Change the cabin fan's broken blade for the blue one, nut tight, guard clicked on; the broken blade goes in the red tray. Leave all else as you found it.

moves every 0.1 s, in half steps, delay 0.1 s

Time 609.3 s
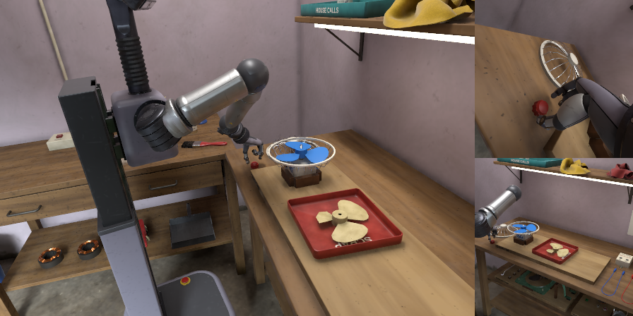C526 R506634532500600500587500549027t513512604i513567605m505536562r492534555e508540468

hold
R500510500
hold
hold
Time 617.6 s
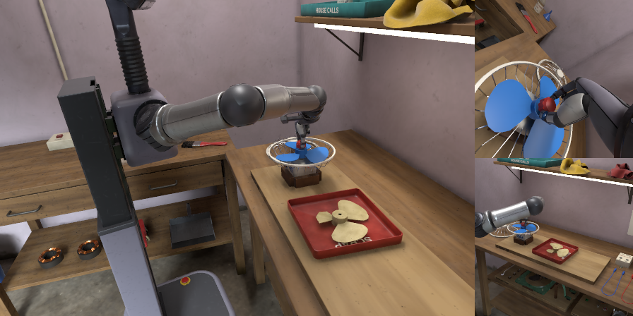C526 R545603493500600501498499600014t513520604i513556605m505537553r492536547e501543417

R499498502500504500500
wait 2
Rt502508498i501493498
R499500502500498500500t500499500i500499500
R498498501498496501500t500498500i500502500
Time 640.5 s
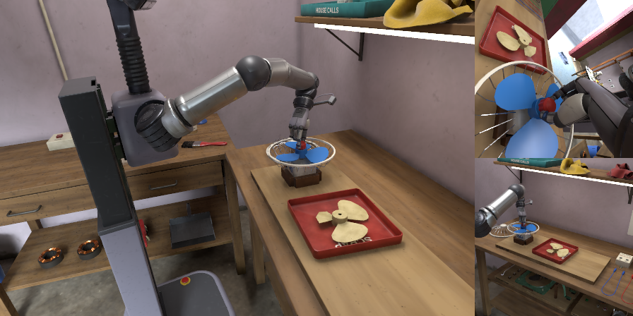C526 R545603493500600500440500420013t512521604i513556605m506537553r492536547e508537463

R496498501500634500500
R497498503501634502500e512520440
R497500503501634502500e512526409
R496500501501636502500e506530382
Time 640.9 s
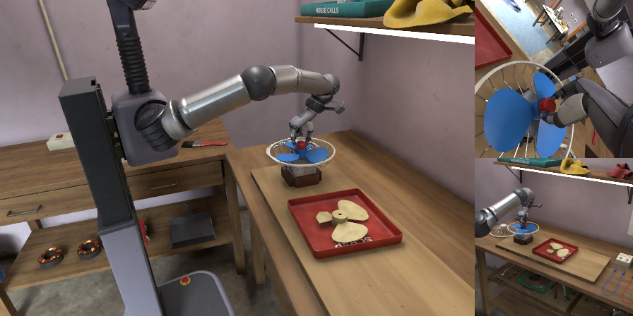C526 R545603493500600500401500487013t512521604i513556605m506537553r492536547e511542458

R498498501499636502500e495536366
R498498501498636501500
R499498502500636500500
R499498502500636500500
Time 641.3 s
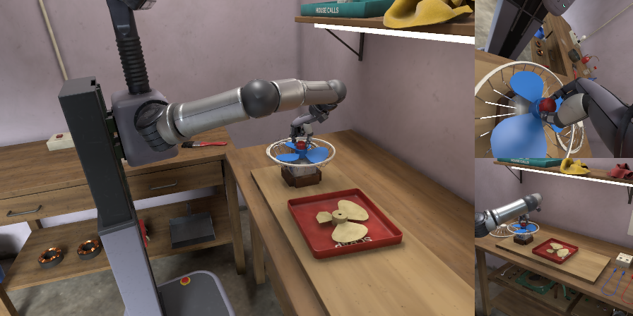C526 R545603493499600499422500563013t512521604i512556605m506537553r492536547e510547437

R499498502502636499500
R499498502502628499500
R499498502502590499500
hold
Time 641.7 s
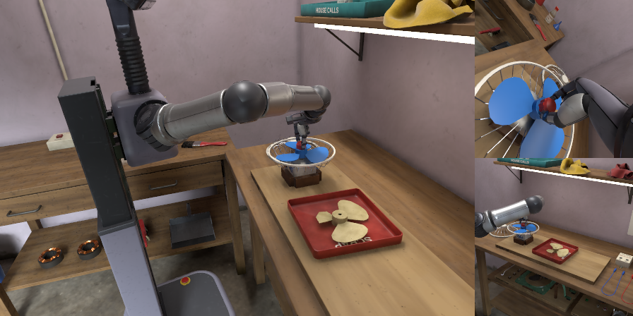C526 R545603493499600500489500599013t512521604i512556605m506537553r492536547e502543420

hold
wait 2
R498498501
Rt502510498i501490498
Rt500499500i500499500
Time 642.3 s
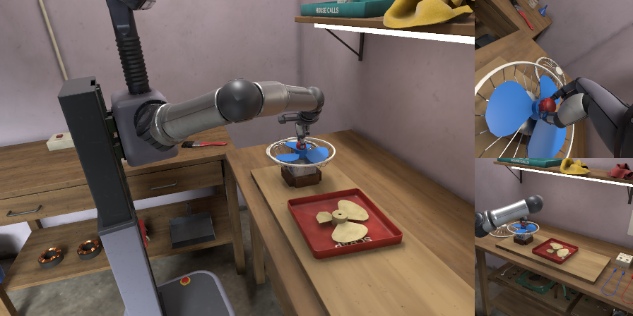C526 R545603493499600501501499600013t512521604i513556605m506537553r492536547e499541417

R498498501500498500500t500498500i500501500
R498498501500496500500t500497500i500502500
R500500500499472498500t500497500i500503500
R500500500499430498500t500493500i500508500m500500502r500499502
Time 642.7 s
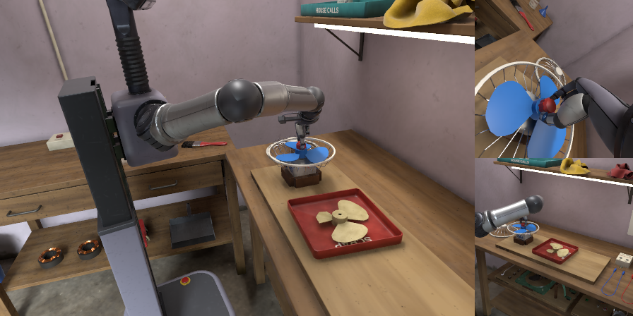C526 R545603493499600501500499600017t512518604i512559606m506537553r492536547e500541417

R498500501499394498500t501494500i501508500m500500505r500499504
R499498502500374500500i501505500r500500505
R497498505501368502500i500502500m499500505r500499505
R497498503501364502500m499500505r500499505
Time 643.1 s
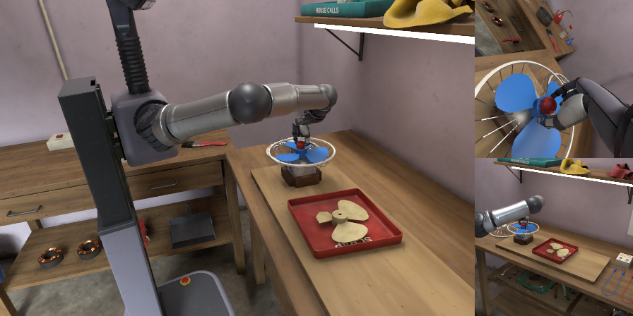C526 R545604492500600500451501587027t512512604i513567606m506537557r492535550e506545425

R497498503501364502500
R496498501500364500500
R496498501500366500500r500500501
R496498501500366500500
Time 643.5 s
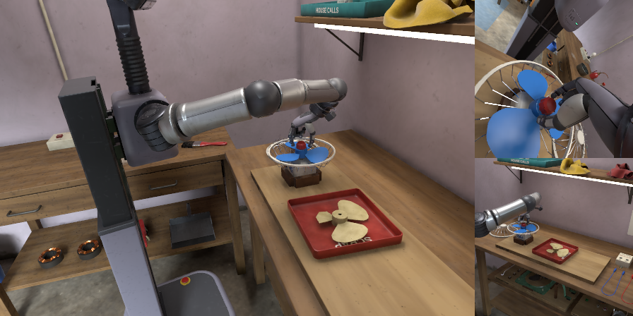C526 R545604493500600500403500525027t512512604i512567606m505537562r492534555e512549445

R496498501500366500500e494482568
R497496503499366498500e484452561
R497496503499366498500e474432549
R496496501498366499500e469426532
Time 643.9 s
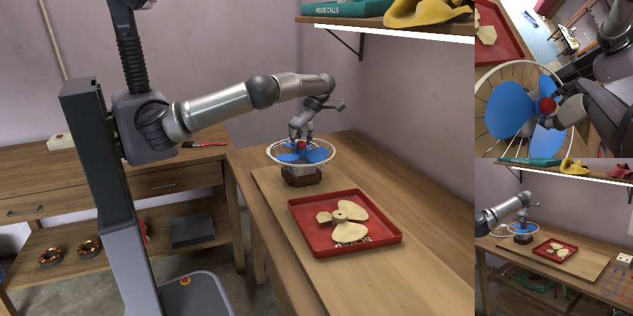C526 R545604493500600500415500447028t512512604i512567606m505537562r492534555e512546458

R498498499498366501500
R498498499498366501500
R498498499500366500500
R498498501500366500500
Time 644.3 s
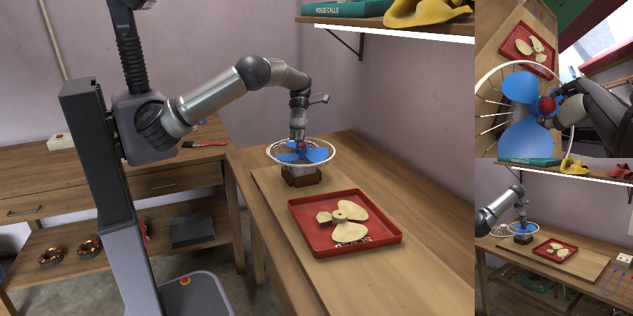C526 R545604493500600499479500402028t512512604i512567606m505537562r492534555e508535460

R496496501500366500500
R496498501500366500500
R496498501500366500500
R498498501500366500500
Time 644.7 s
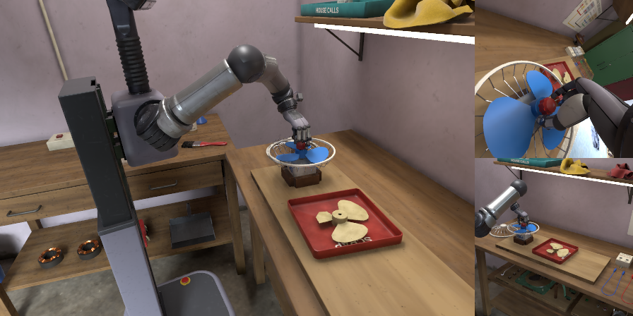C526 R545603493500600500556500417028t512512604i512567606m505537562r492534555e504528450

R498498501500366500500
R497498503499366498500
R496498501499366498500
R497498503499366498500
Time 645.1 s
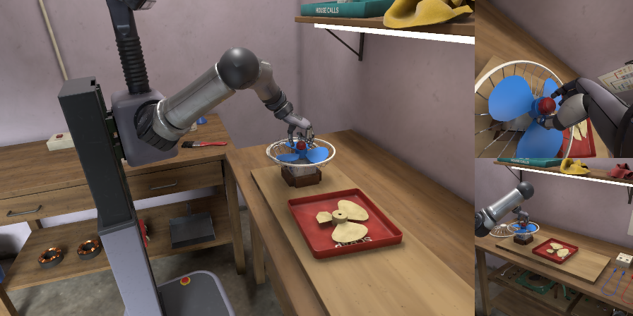C526 R545604493500600500598500482028t512512604i512567606m505537562r492534555e500528431

R499498502501390498500
R501498502501432498500
hold
R499498502
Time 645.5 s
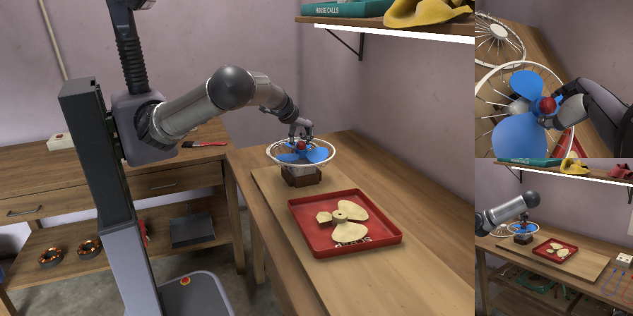C526 R545603493500600501588500547028t512512604i512567606m505537562r492534555e496534416

hold
hold
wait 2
Rt500505500i500495500
hold
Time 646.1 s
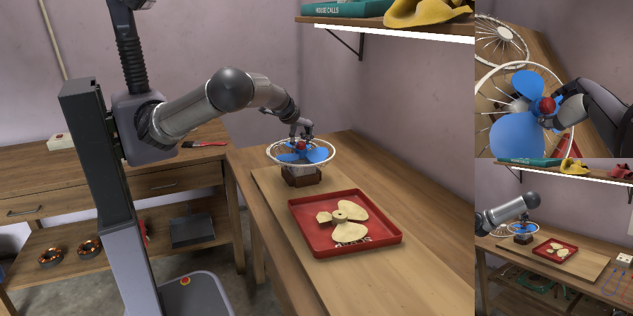C526 R545603493500600501587499550028t512512604i512567606m505537562r492534555e495534416

Rt500505500i500494500
Rt500504500i500494500
Rt500504500i500493500
Rt500504500i500493500
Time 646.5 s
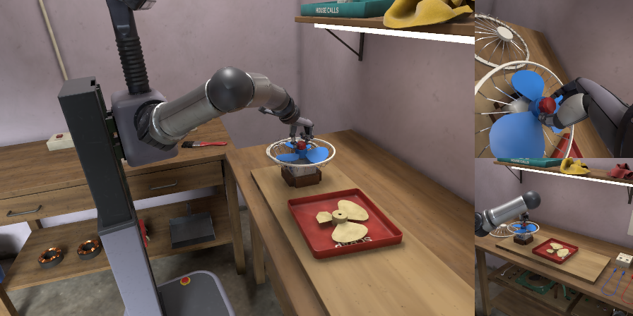C526 R545603493500600501587499550020t513517604i513561606m505537562r492534555e495534416

Rt500504500i500498499
Rt500504500i500499499
Rt500506499i501489498
Rt502519494i504476492m500500498r500500498
Rt503530487i506465484m500500497
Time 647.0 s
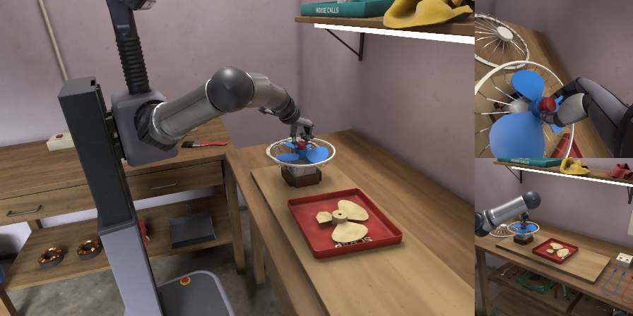C526 R545603493500600500587499550015t513520605i512559606m505537562r492534555e495534416

Rt504533485i507463481r500500497
R496498501500524500500t504533485m500500497
R496498501500568500500r500500498
R496498501500606500500m500500497r500500498
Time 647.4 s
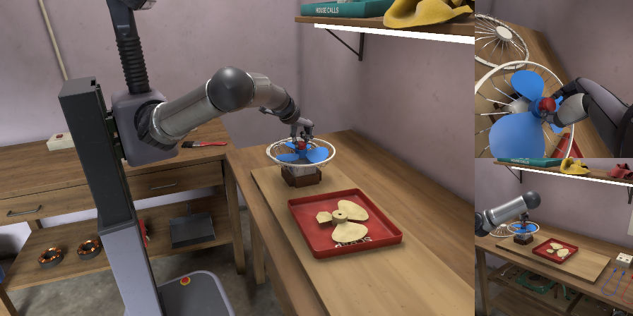C526 R545603493500600501588500547012t513522604i513557606m505537559r492534552e496534416

R498498501500628500500r500500498
R498498501499636498500
R496498501498638499500m500500498r500500498
R496498501498638499500
